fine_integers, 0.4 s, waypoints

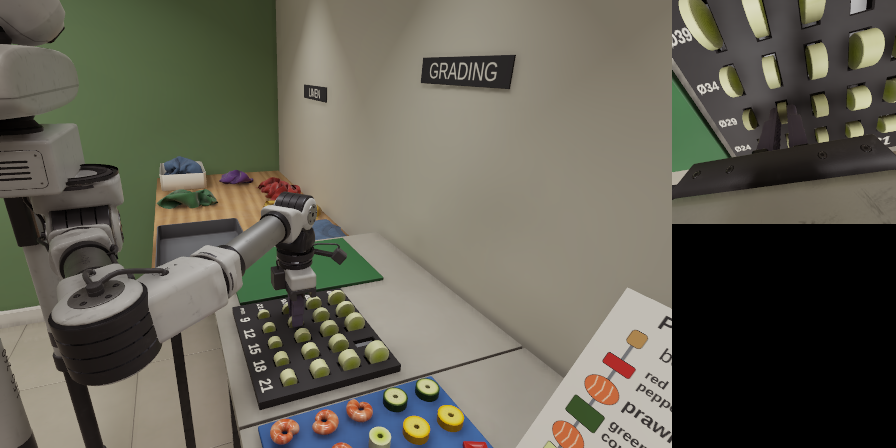R 590 -117 31, 0 0 -100, 1 -100 0, 11. Base. Camera 408 -770 492, 35 87 -36, 93 -36 3
59026,-11705,3140,31370,139,-69,1119,0,0,0

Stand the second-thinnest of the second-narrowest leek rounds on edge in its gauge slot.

59021,-11720,3040,31375,136,-59,2211,-2,-15,0
